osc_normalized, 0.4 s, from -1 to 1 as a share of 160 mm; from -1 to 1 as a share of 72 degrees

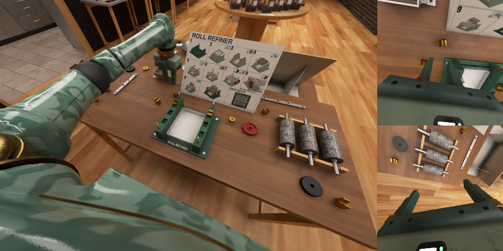R 525 -378 1146, 33 0 -94, 79 54 28, 110. L 602 323 942, 0 0 -100, -11 -99 0, 34. Base. Camera 150 29 1319, 53 23 -82, 40 -92 0

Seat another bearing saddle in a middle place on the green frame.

[0.000, 0.000, 0.000, 0.000, 0.000, 0.000, -1.00, 0.162, -0.032, -0.196, -0.002, -0.001, 0.277, 0.39, 0.000, 0.000, 0.000]
